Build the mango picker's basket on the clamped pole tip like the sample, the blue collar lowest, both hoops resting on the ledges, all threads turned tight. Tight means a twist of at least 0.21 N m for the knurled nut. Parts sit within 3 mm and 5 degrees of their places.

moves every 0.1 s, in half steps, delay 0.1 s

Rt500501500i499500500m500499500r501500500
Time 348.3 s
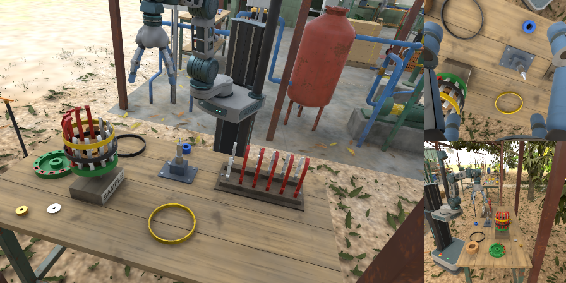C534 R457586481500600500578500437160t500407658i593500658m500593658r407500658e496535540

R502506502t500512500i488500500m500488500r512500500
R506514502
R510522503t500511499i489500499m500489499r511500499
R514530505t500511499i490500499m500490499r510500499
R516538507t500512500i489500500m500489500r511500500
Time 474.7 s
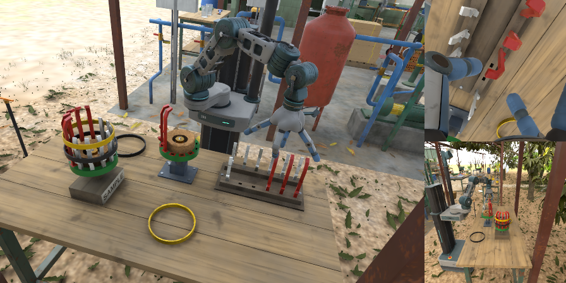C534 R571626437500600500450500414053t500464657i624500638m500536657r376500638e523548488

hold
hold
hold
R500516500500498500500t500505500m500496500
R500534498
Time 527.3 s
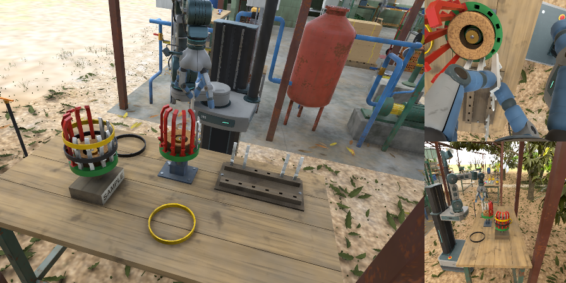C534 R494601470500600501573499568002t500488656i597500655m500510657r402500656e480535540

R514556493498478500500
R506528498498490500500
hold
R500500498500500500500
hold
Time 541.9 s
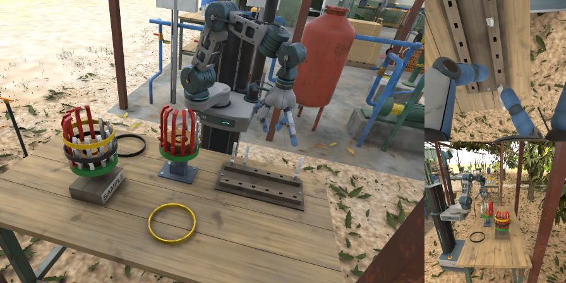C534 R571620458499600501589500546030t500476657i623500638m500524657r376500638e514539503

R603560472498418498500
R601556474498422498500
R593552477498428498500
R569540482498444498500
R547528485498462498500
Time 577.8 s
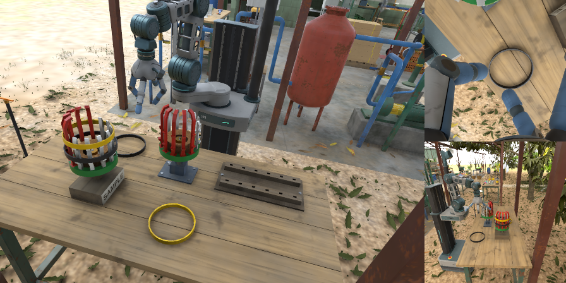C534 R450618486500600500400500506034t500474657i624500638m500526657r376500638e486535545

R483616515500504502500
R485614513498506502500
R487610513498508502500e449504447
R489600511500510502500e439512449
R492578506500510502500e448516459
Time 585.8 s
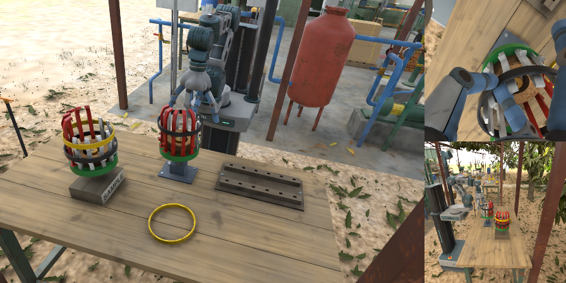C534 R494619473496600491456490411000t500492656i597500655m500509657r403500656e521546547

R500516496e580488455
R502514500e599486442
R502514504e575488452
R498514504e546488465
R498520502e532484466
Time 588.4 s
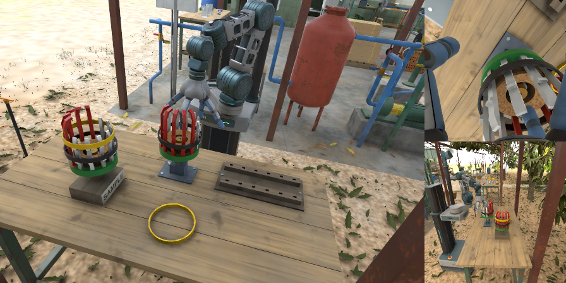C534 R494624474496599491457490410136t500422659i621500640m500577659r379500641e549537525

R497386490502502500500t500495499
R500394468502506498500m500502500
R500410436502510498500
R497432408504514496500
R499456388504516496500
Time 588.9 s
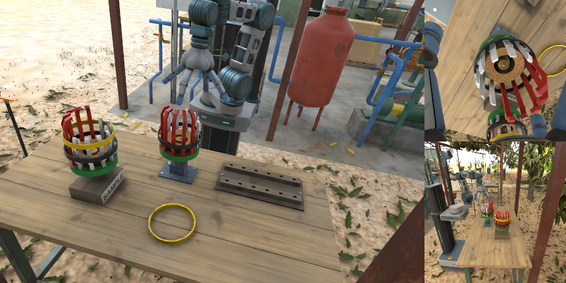C534 R494596467496600492453491412160t500406657i624500638m500594657r376500638e546537524

R499482376502514498500
R498508372500510498500
R499530376500506498500
R497550382500502500500
R498568390500498500500
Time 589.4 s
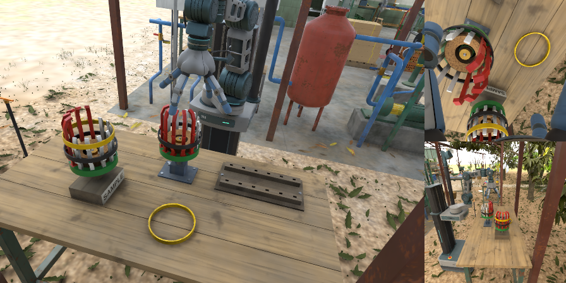C534 R494592436498600496444495417160t500406657i624500638m500594657r376500638e529536502

R496582400500494500500
R489594413500494500500e473542421
R488602425500494500500
R486610437500494500500
R481614445500492500500
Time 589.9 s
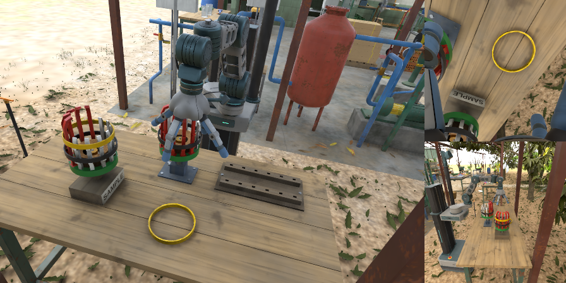C534 R493613411499600498447498415160t500406657i624500638m500594657r376500638e521546479

R479618453500494500500
R481620457500494500500
R480620463500494500500
R480614465500494500500
R484598469500496500500
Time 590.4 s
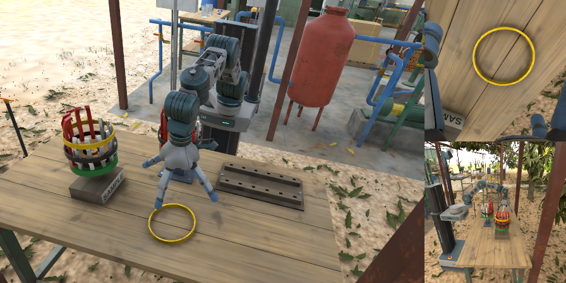C534 R488644399499600500452500412160t500406657i624500638m500594657r376500638e513560464

R489576477500496500500
R493548486
R496522494
hold
hold
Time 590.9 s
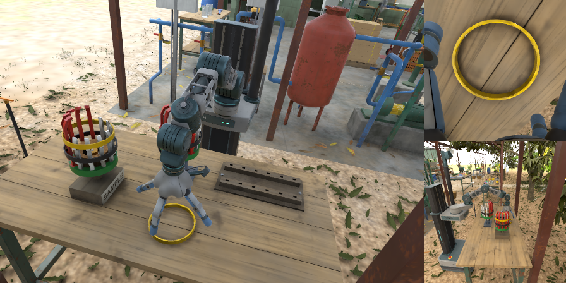C534 R485661393499600501454500411160t500406657i624500638m500594657r376500638e509570456

hold
Ri499500501r501500501
Ri493500506r507500506
Ri482500513r518500513
Ri475500516r526500516
Ri477500513r523500513
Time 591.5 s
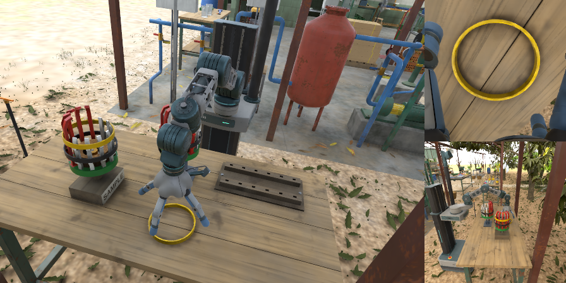C534 R485661393499600500454500411160t500406657i613500647m500594657r387500647e509570456

Ri485500508
hold
hold
hold
R500516498e504514498
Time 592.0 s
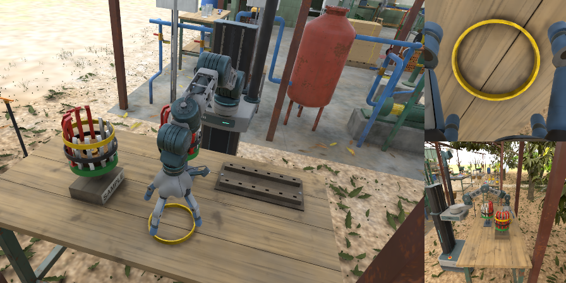C534 R485661393499600500454500411160t500406657i594500657m500594657r406500657e509570456

R500532498
R502546500
R500550500
R500546500
R500536500
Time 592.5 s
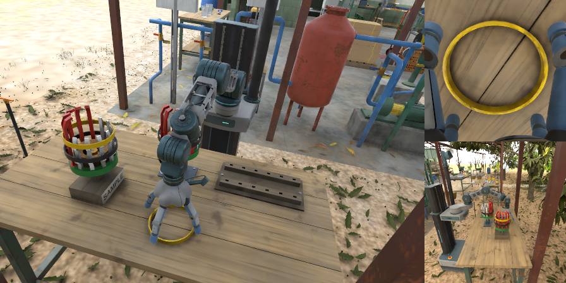C534 R486671393499600501454500411160t500406657i593500658m500594657r406500657e509575454

R500520500
hold
hold
hold
Rt500512500i488500500m500488500r513500500
hold
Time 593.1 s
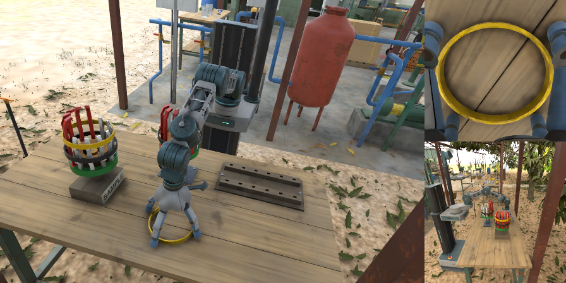C534 R486675393499600500454500411160t500407658i593500658m500593657r406500657e508578453

Rt500511500i489500500m500489500r511500500
Rt500499500i501500500m500500501r500500501
Rt500503502i494500503m500493503r506500503
Rt500508503i487500504m500486504r513500504
Rt500510502i484500503m500484503r516500503
Ri485500503
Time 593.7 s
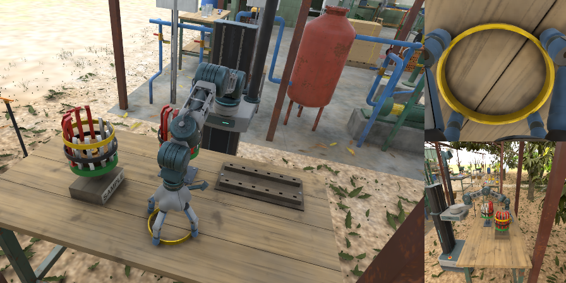C534 R486675393499600500454500411146t500418659i583500659m500583659r417500659e508578453

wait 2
R500476500
R500448502
R498418504
R496398508500500498500
R495384512
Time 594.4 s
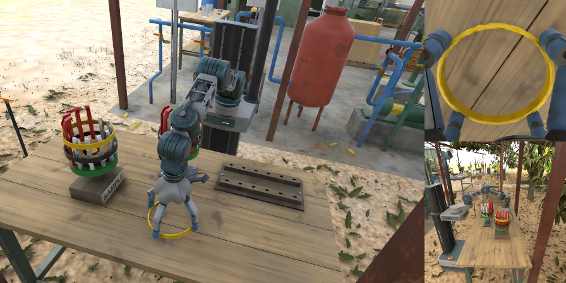C534 R485665393499600500454500411146t500418658i583500659m500583659r417500659e509572456

R491378519500502500500
R489376525e508452534
R490378529502502500500e506458534
R488380533502504500500e502460532
R486382537e502464532
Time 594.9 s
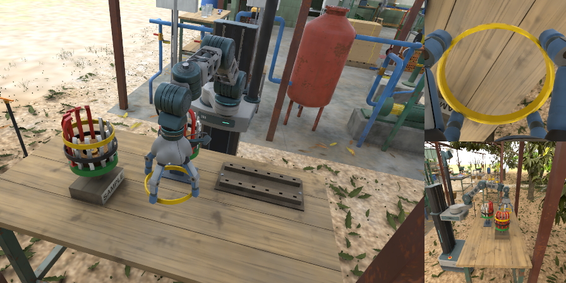C534 R483633399499600499453499411146t500418658i583500659m500583659r417500659e511558465

R488382541500504498500
R491384547e500476532
R487390559502504500500e506476534
R492400571e510470541
R495418588502504498500
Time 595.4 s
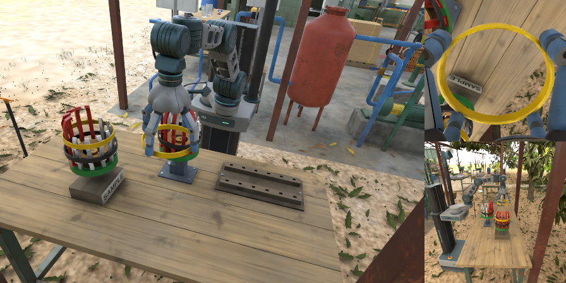C534 R480602411499600499451499413146t500418658i583500659m500583659r417500659e512549475

R498440604
R505466616502502500500
R509490622
R515510613
R518524599502498500500e566486562
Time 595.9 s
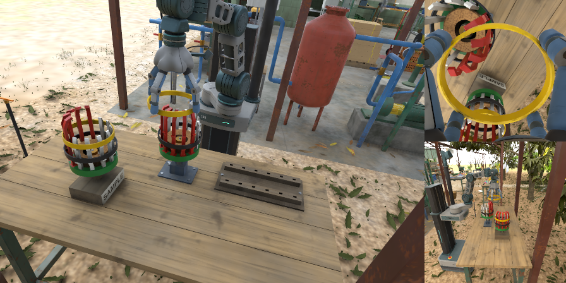C534 R480588438500600499449499414146t500418658i583500659m500583659r417500659e522538496

R520528575e560508529
R519528555500496498500e547520511
R512524531
R501522514
hold
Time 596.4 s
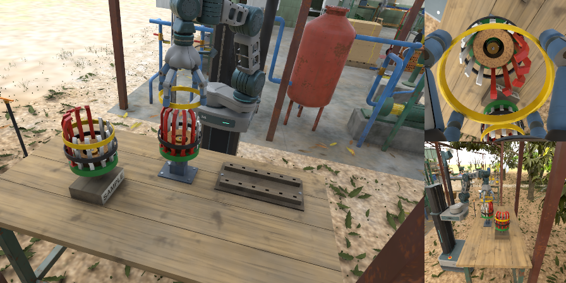C534 R485593456501600498451499413146t500418658i583500659m500583659r417500659e535540505

R500506500504500502500
hold
hold
hold
hold
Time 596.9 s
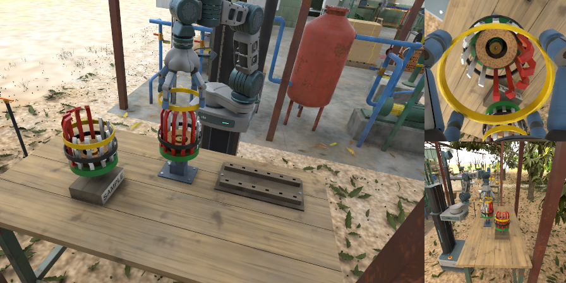C534 R484595457500600500451500413146t500418658i583500659m500583659r417500659e535538506

R500500500
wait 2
Re497506486
Re495506480
Re492506474
R500506500e490510469
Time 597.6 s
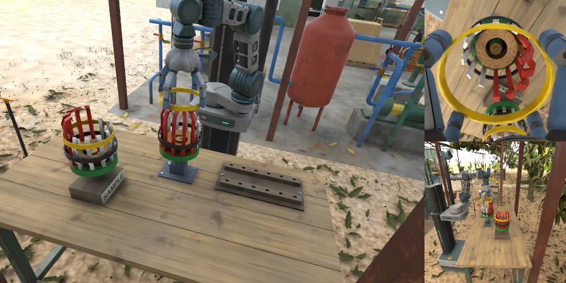C534 R484595457500600500451500413146t500418658i583500659m500583659r417500659e535538506

R502520500
R504540498500500500500
R504554500
R500556502
R498552500
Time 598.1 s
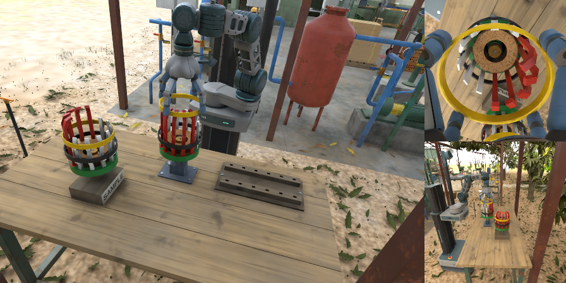C534 R485602457500600499451500413146t500418658i583500659m500583659r417500659e534546500

R500542500
R500534502
R500530502
R500532500
R500532500
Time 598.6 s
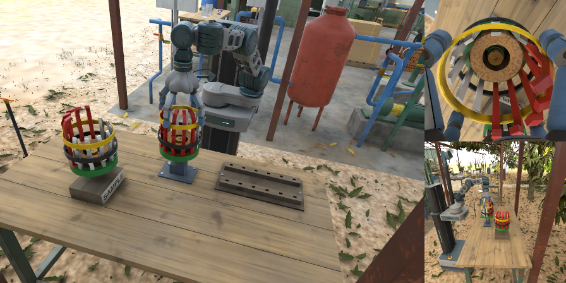C534 R485613457500600500451500413146t500418658i583500659m500583659r417500659e532557500

R500526500
R500516500
R500508500
hold
R500500500
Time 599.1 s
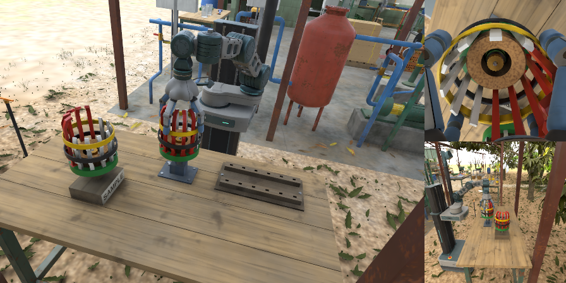C534 R485619457500600500451500413146t500418658i583500659m500583659r417500659e532562499

hold
Rt500505501i491500502m500491502r508500502
Rt500501500i499500500m500499500r501500500
R500498500500498500500t500498500i502500500m500502500r498500500
R500498500500496500500t500496500i504500500m500504500r496500500
R500498500500496500500t500492500i506500500m500506500r493500500
R500498500500496498500t500492500i507500500m500506500r493500500
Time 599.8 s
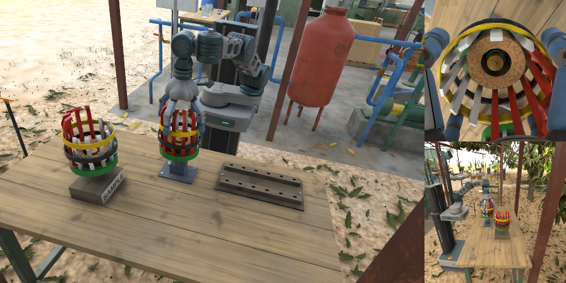C534 R485618457500600500452500412154t500414658i586500659m500587658r414500658e532562499

R500490500i505500499m500505499r495500499
R498472500i503500499
R500446500
R500416500m500501500r499500500
R502408502t500499499r499500500
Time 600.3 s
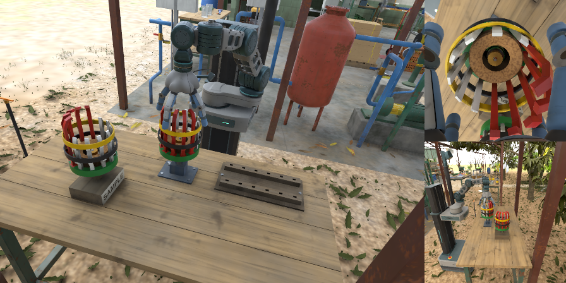C534 R485610457501600500454500411160t500407658i593500658m500593657r408500658e532556500

R507430510
R511452517
R515456519
R515458515
R509468516e507474550
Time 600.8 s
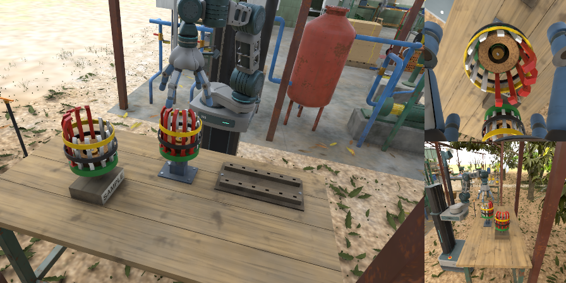C534 R488593460500600500454500411160t500406657i593500658m500594658r406500658e536538505

R509476518e511488549
R517478519e514498535
R515476517
R511476515500500500500
R511480515
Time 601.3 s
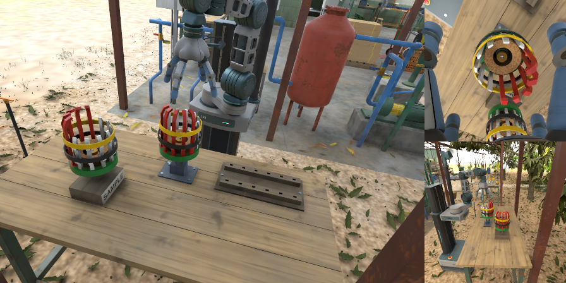C534 R491587464500600500454500411160t500406657i593500658m500593658r407500658e539535516

R513482515
R515482513
R517478519
R519472525
R515480517
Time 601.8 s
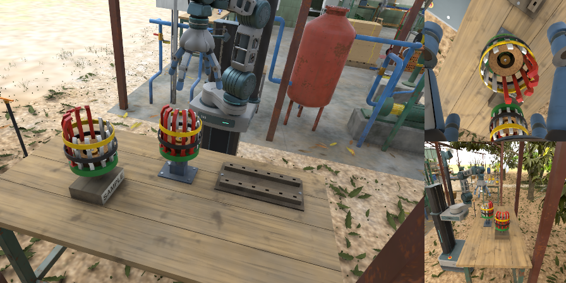C534 R495582469500600500454500411160t500406657i593500658m500593658r407500658e543535519

hold
R500500500
hold
hold
hold
